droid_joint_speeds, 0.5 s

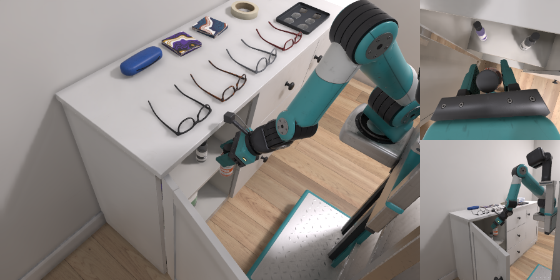R joints -61 41 131 27 -25 42, 541 226 698, 62 26 -74, 39 -92 0, 41. Torso joints 490. Camera 262 741 1423, 36 -55 -75, -78 -62 8

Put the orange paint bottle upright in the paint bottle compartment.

[0.15, 0.49, -0.42, 0.12, -0.07, 0.13, 0.68, 0.000]
